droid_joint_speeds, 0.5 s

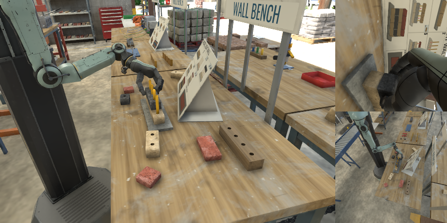R joints -77 -3 106 -54 -79 4, 362 352 935, 62 -45 -64, 58 81 -1, 46, tips 19 22 149, 27 87 150, 5 87 150, -17 81 146. Torso joints 752. Base. Camera 1064 -307 1359, -59 65 -49, 75 66 -4

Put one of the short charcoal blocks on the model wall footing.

[-0.11, 0.03, 0.35, -0.01, -0.35, -0.22, 0.43, 0.001, -0.024, 0.000, 0.000, 0.025, 0.000, 0.000, 0.024, 0.000, 0.000, 0.032, 0.000, 0.000, 0.000, 0.000, 0.000]
